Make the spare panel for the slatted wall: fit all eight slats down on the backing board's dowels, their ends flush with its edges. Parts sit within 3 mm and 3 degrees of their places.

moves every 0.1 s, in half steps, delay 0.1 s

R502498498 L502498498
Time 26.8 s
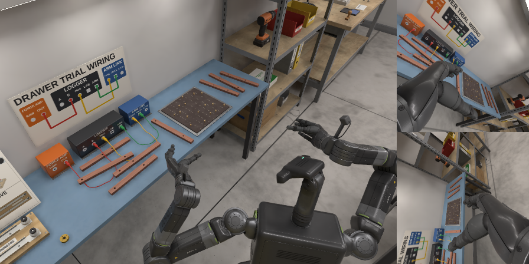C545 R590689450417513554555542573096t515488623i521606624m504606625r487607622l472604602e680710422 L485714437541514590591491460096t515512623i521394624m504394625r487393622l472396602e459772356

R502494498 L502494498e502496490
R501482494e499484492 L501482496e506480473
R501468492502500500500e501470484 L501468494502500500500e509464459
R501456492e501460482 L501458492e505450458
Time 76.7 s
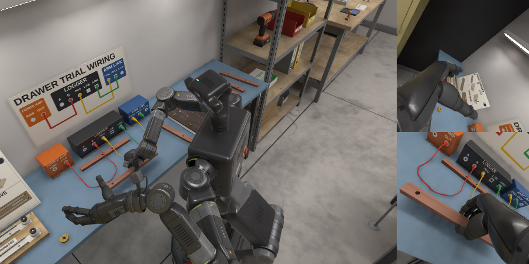C545 R417780465495600494424500565022t516529624i521565626m504566625r487565622l472562609e459720528 L419671360418514556555491583096t515512623i521394624m504394625r487393622l472396602e520710316

R525458547500484500500
R539454569500476500500e539460585
R551464583500474498500e556464602
R554480590500472500500e572472605
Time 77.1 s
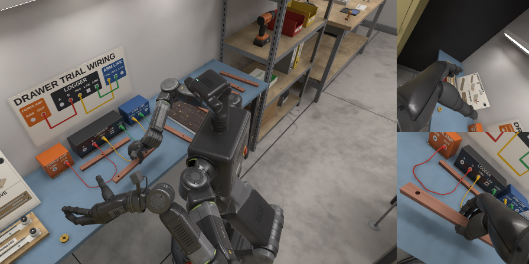C545 R423772476496600494416500554022t516529624i521565626m504566625r487565622l472562609e464715539 L419671360418514556555491583096t515512623i521394624m504394625r487393622l472396602e520710316

R556494592500472500500e588480607
R558500594500472500500e605484604
R558500594498474498500e620486596
R558500594500474498500e632486586
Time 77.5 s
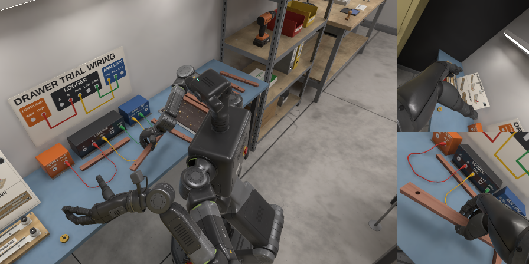C545 R436771495497600493407499536022t516529624i521565626m504566625r487565622l472562609e482711561 L419671360418514556555491583096t515512623i521394624m504394625r487393622l472396602e520710316

R557502596500472500500e652486577
R558502594500472500500e660486560
R558500594500472500500e666486541
R556502594498474500500e668490523
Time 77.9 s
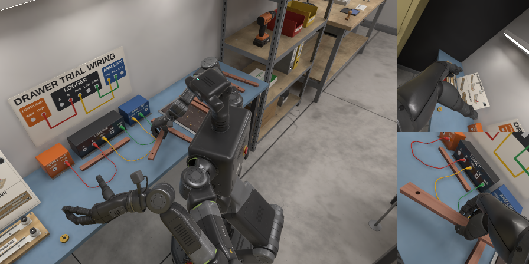C545 R448771514498600493401500517022t516529624i521565626m504566625r487565622l472562609e513708577 L419671360418514556555491583096t515512623i521394624m504394625r487393622l472396602e520710316

R555502596498474500500t500521493
R555502596500472500500
R556502594500472500500
R556502594500472500500
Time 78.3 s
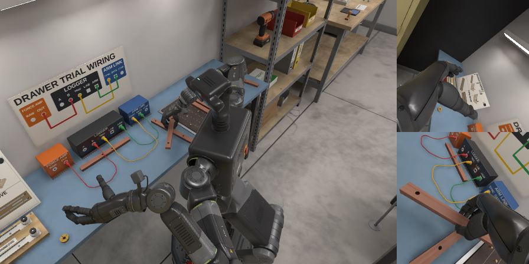C545 R461772534500600492400500497022t515529624i521565626m504566625r487565622l472562609e547707579 L419671360418514556555491583096t515512623i521394624m504394625r487393622l472396602e520710316

R554500592500472500500
R556500594502472500500
R556502594502470500500e565510472
R556502592500470498500e548512477
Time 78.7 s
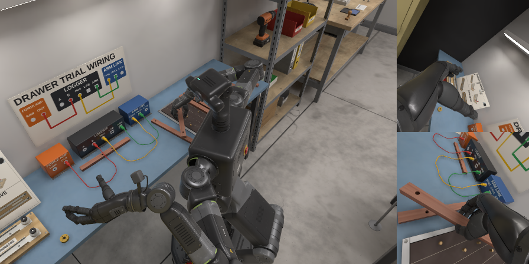C545 R473772553501600492402499478022t515529624i521565626m504566625r487565622l472562609e569708572 L419671360418514556555491583096t515512623i521394624m504394625r487393622l472396602e520710316

R556500592498472498500e533510483
R556500592500472500500e522506487
R556502592500470500500e509506493
R554502590500470500500e498504500
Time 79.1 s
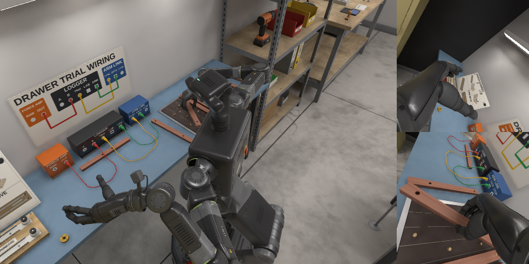C545 R486772573502600492409499459022t515529624i521565626m504566625r487565622l472562609e577710568 L419671361418514556555491583096t515512623i521394624m504394625r487393622l472396602e520710316

R556500592500472500500e487504504
R556500592500472498500t499521494m500496499r500496499
R556502592500472498500
R554508590500472498500
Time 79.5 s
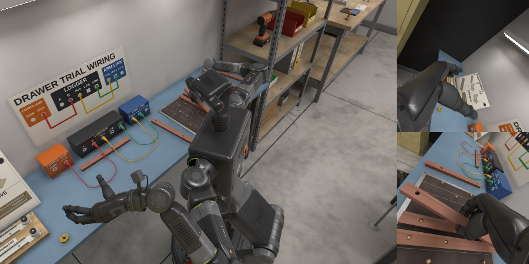C545 R498773592503600492419498441022t515529624i521565626m504566625r487565622l472562609e575710569 L419670361418514556555491583096t515512623i521394624m504394625r487393622l472396602e520710316

R552514590502472498500
R547522583502474498500
R543528572500476498500
R532526554500484498500
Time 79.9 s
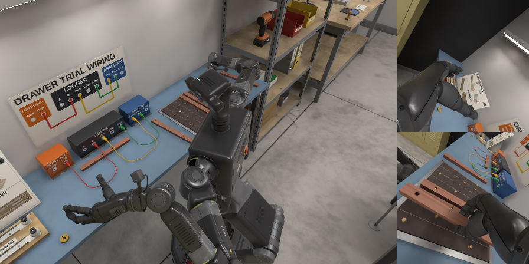C545 R510776610504600493432497427022t515529625i521565626m504566625r487565622l472562609e565709574 L419670361418514556555491583096t515512623i521394624m504394625r487393622l472396602e520710316

R520520538502492498500
R509510520502496498500
hold
hold
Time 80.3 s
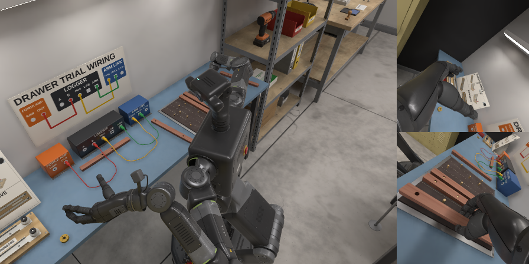C545 R514780617504600493436498423022t515528625i521565626m504566625r487565622l472562609e555708577 L419670361418514556555491583096t515512623i521394624m504394625r487393622l472396602e520710316

hold
hold
hold
R496498497
R497498495
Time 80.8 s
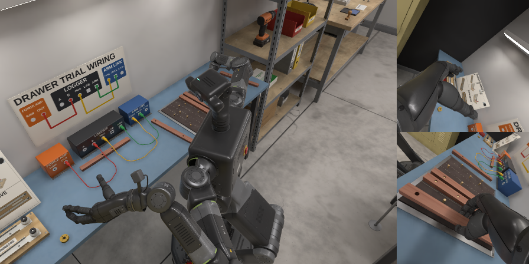C545 R514780617505600494436498423022t515528625i521565626m504566625r487565622l472562609e555708577 L419670361418514556555491583096t515512623i521394624m504394625r487393622l472396602e520710316

hold
hold
hold
R498502498502500498500
R500504498502502498500
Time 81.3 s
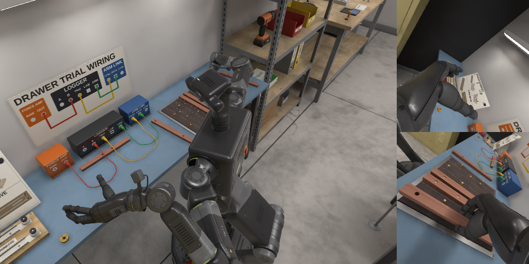C545 R514780617505600494436498423022t515528625i521565626m504566625r487565622l472562609e555708577 L419670361418514556555491583096t515512623i521394624m504394625r487393622l472396602e520710316

R500506498
R498508498
R496508497
R498506500
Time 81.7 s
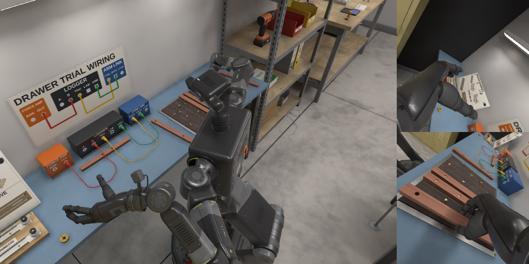C545 R514782616506600495436499423022t515528625i521565626m504566625r487565622l472562609e556709577 L419670361418514556555491583096t515512623i521394624m504394625r487393622l472396602e520710316

hold
R498500500
hold
hold
R498502500
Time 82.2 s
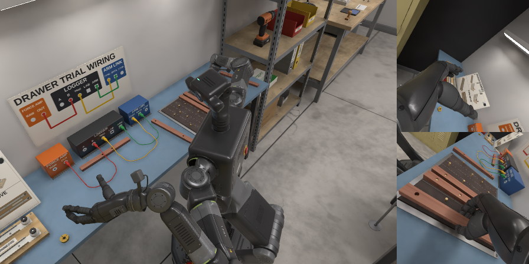C545 R514783616505600495436499423022t514529625i521565626m504566625r487565622l472562609e555709577 L419670361418514556555491583096t515512623i521394624m504394625r487393622l472396602e520710316

R498506500
R498508500
R498506500502500498500t500516495i500491498m500497499
R498504500t500505499i500497500m500499500r500499500
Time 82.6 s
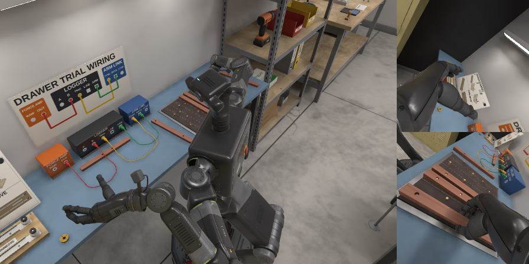C545 R514784616505600495436499423022t514529625i521565626m504566625r487565622l472562609e554709577 L419670361418514556555491583096t515512623i521394624m504394625r487393622l472396602e520710316

Rt500499500i500501500m500501500r500501500l500501500
R498498500t500499500m500501500r500501500l500502500
Rt500498500i500502500m500502500r500502500l500503500
Rt500498500i500502500m500502500r500502500l500503500
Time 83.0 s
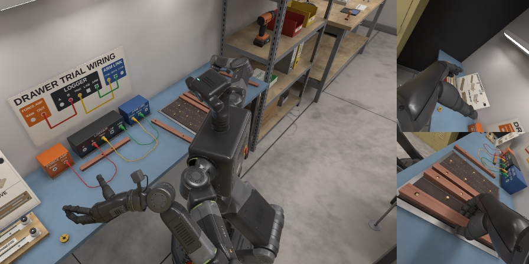C545 R514785616506600496436501423025t515527625i521567626m504567625r487566622l472562609e555709577 L419670361418514556555491583096t515512623i521394624m504394625r487393622l472396602e520710316

Rt500496500i500504500m500504500r500504500l500504500
Rm500502500l500504500
Ri500502500l500507500
hold
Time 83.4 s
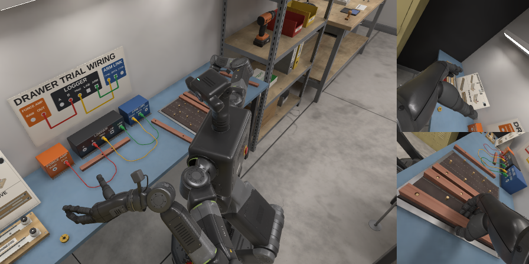C545 R514785617506600496436501423032t514523625i521571626m504571625r487570622l472567609e555709577 L419670361418514556555491583096t515512623i521394624m504394625r487393622l472396602e520710316

Rt501500500
Ri500499500r501500499
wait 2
R489472490t500497500i500503500m500503500r500504500l501504500
R480448474
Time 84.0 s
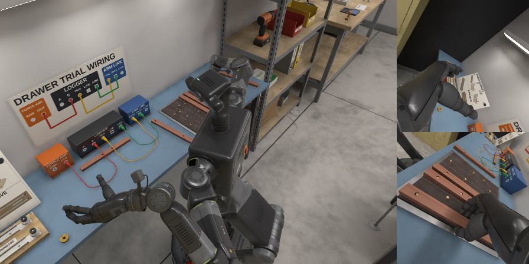C545 R514785617506600496436500423033t515523625i521570626m504570625r488571621l472572609e555709577 L419670361418514556555491583096t515512623i521394624m504394625r487393622l472396602e520710316

R460452447500498500500
R444474422l500501500
R432488410498496500500
R428494407
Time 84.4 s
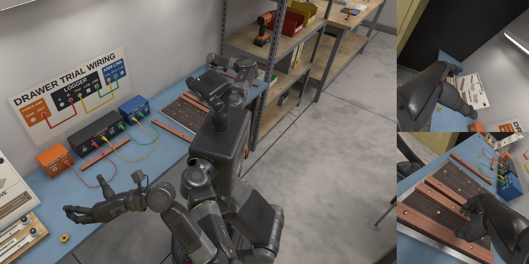C545 R507777607506600496437501423038t515520625i521573626m504573625r488574621l473576609e563708575 L419670361418514556555491583096t515512623i521394624m504394625r487393622l472396602e520710316

R428498407500498502500
R430498408500498502500
R432498408
R432500408498498500500
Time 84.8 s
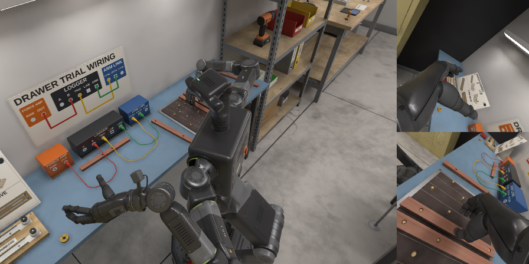C545 R492776587506600496438500421038t515520625i521573626m504573625r488575621l473576609e564708574 L419671361418514556555491583096t515512623i521394624m504394625r487393622l472396602e520710316

R430500406498496500500
R428498407500496502500
R430500408e455494515
R432504410500498502500e445492515
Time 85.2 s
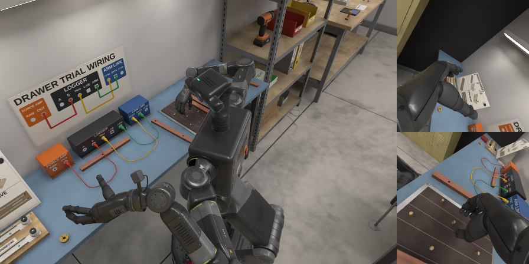C545 R477776568506600496440500420038t515520625i521573626m504573625r488575621l473576609e558708576 L419671361418514556555491583096t515512623i521394624m504394625r487393622l472396602e520710316

R433510410e435490514
R436516417500498500500
R446516431
R462516449500498502500
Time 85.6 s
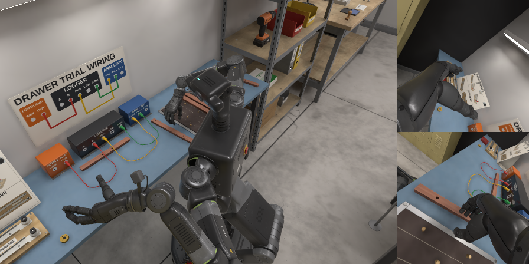C545 R463778549506600496441500419038t515520625i521573626m504573625r488575621l473576609e544706579 L419671360418514556555491583096t515512623i521394624m504394625r487393622l472396602e520710316

R478510472
hold
hold
hold
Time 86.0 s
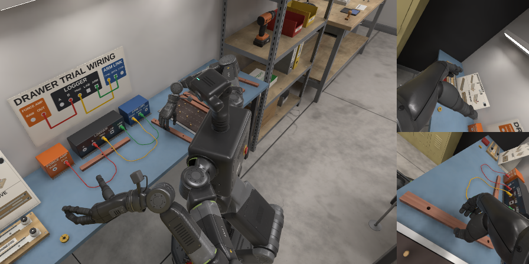C545 R458781542505600496442500419038t515520625i521573626m504573625r488575621l473576609e537706580 L419671360418514556555491583096t515512623i521394624m504394625r487393622l472396602e520710316

hold
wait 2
R500500502
hold
hold
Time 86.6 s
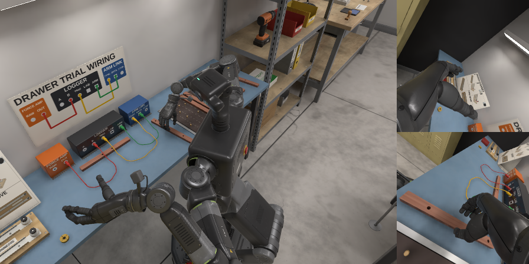C545 R458781542505600496442500419038t515520625i521573626m504573625r488575621l473576609e538706580 L419671360418514556555491583096t515512623i521394624m504394625r487393622l472396602e520710316

hold
R498518502
R497536504498500498500
R499540504
R498530502
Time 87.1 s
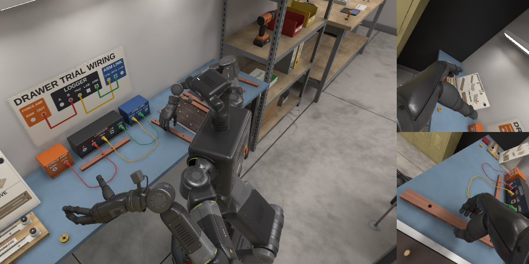C545 R458784542506600496442500419038t515520625i521573626m504573625r488575621l473576609e536707580 L419671360418514556555491583096t515512623i521394624m504394625r487393622l472396602e520710316

R498516500
hold
hold
Rt500504500i500495500m500497500r500498500l500497500
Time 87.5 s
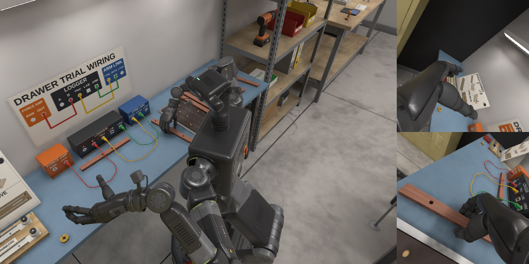C545 R458788542506600495442500419038t515520625i521573626m504573625r488575621l473576609e535709580 L419671360418514556555491583096t515512623i521394624m504394625r487393622l472396602e520710316

Rt500506500i500493500m500495500r500495500l500495500
Rt500506500i500492500m500495500l500495500
Rt500505500i500492500m500495500r500495500l500495500
Rt500505500i500492499m500495500r500496500l500495500
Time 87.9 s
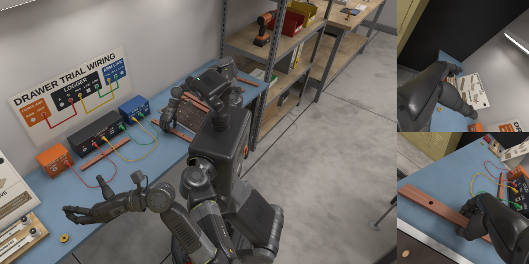C545 R458788543506600495442500419027t515526625i521566626m504568625r488570621l473571609e535709580 L419671360418514556555491583096t515512623i521394624m504394625r487393622l472396602e520710316

Rt500500499i500497499m500495500r500496500l500495500
Rm500494500r500496500l500495500
Rt500506499i500495499m500499500r500494500l500493500
Rt501516497i500491498m500499499r500492500l500493500
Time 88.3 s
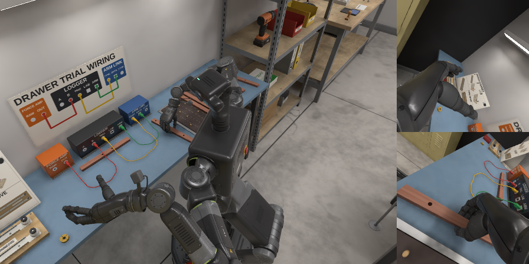C545 R458788543506600495442500419025t515524624i521564626m504564626r488566621l472566609e535709580 L419671360418514556555491583096t515512623i521394624m504394625r487393622l472396602e520710316

Rt502524494i500488497m501497498r500493500
R500496500t502526492i499488496m501495498r500497499
R498484500i499487496r501495498
R498470502m500495498
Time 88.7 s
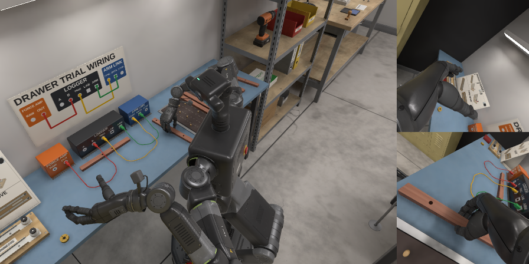C545 R458788542506600495442500419022t516526625i521563626m504564625r487563623l472559609e535708580 L419671360418514556555491583096t515512623i521394624m504394625r487393622l472396602e520710316

R498458502i499485495
R500456500r500496498
R498470500
hold
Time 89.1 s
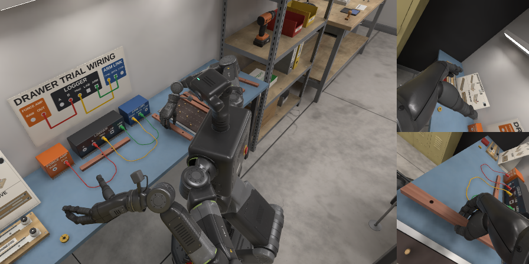C545 R458780543506600495442500419022t516527625i520563626m504563625r487562622l472559609e538707580 L419671360418514556555491583096t515512623i521394624m504394625r487393622l472396602e520710316

hold
hold
R501496506500512500500
R504494511500526500500
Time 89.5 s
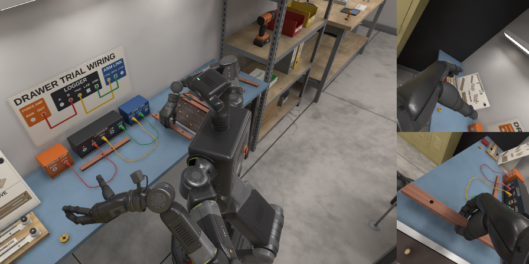C545 R458779543506600495441500419022t516527625i520563626m504563625r487562621l472559609e538707580 L419671360418514556555491583096t515512623i521394624m504394625r487393622l472396602e520710316

R508494513500536500500t500523493i500485495r501497499
R510494516500540500500
R509494518500540500500
R508496515500540500500
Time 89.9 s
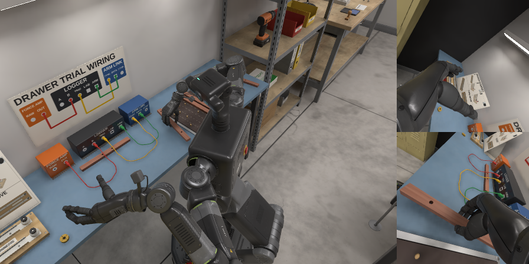C545 R460778546505600494422500437022t516527625i521563626m504563625r488563621l472559609e546707579 L419671360418514556555491583096t515512623i521394624m504394625r487393622l472396602e520710316

R508496515500540500500
R508494515500540500500
R508494515500538500500
R508496515500538500500
